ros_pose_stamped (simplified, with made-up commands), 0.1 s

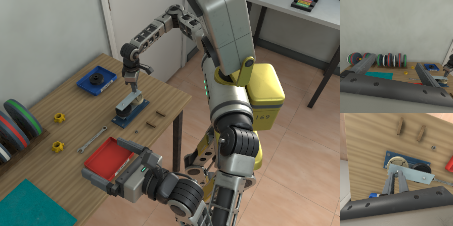R 385 -281 126, 0 0 -100, 15 99 0, 12. L 393 307 500, 84 -53 -7, -53 -81 -24, 110. Base. Camera 257 646 1069, -2 -63 -77, -100 4 0
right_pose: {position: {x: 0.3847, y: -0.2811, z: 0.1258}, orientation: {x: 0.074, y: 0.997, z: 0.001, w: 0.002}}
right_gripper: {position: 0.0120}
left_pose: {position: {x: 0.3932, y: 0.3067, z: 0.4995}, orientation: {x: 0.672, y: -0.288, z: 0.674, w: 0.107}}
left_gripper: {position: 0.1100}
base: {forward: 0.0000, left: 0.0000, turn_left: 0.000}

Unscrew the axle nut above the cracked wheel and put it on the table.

right_pose: {position: {x: 0.3689, y: -0.3004, z: 0.1258}, orientation: {x: 0.259, y: 0.966, z: 0.001, w: 0.002}}
right_gripper: {position: 0.0000}
left_pose: {position: {x: 0.3930, y: 0.3066, z: 0.4996}, orientation: {x: 0.672, y: -0.288, z: 0.674, w: 0.107}}
base: {forward: -0.0001, left: 0.0000, turn_left: 0.000}
